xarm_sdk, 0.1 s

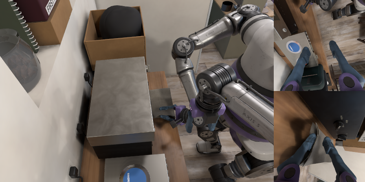R 461 -10 35, 71 -55 -45, 0 -64 77, 22. L 389 238 296, 0 0 -100, -100 0 0, 56. Camera 577 559 850, 1 -67 -75, -100 6 -6
right.set_servo_cartesian([461.1, -10.4, 34.7, 120.3, -26.9, 37.6])
right.set_gripper_position(184)
left.set_servo_cartesian([388.8, 237.8, 295.7, 179.9, -0.2, -90.0])
left.set_gripper_position(477)

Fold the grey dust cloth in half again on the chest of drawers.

right.set_servo_cartesian([457.4, 13.4, 37.2, 124.1, -29.4, 35.7])
left.set_servo_cartesian([389.1, 237.8, 295.5, 179.9, -0.2, -90.0])
